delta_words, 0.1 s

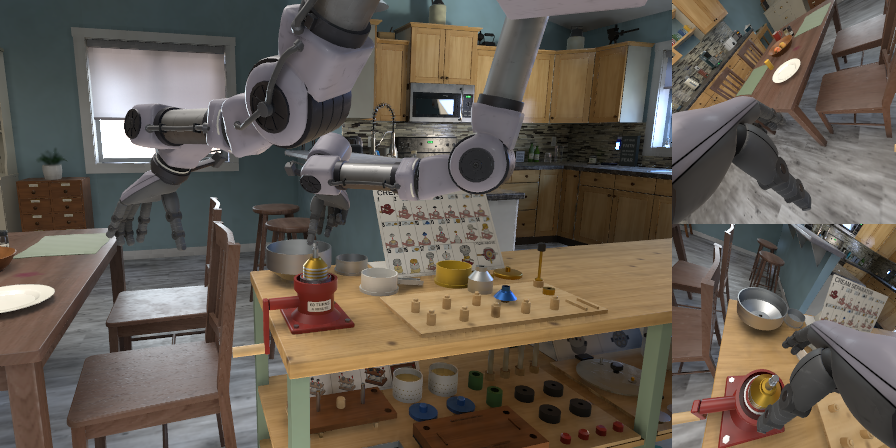R -42 233 1063, -20 98 2, 23 3 97, 96, tips 15 -11 123, 26 105 124, 5 106 125, -11 40 66, -27 38 59. L -327 194 835, 0 100 0, 89 0 -46, 96, tips 15 12 123, 26 -105 124, 5 -106 125, -16 -106 122, -40 -102 103. Base. Camera 1241, 0 19 98, 100 0 0

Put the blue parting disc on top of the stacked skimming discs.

R right 42 down 10 away 9 cw 1 tipright 1 close 12t500512501i499489501m500493500r500500500l500500500 L right 1 B500500500
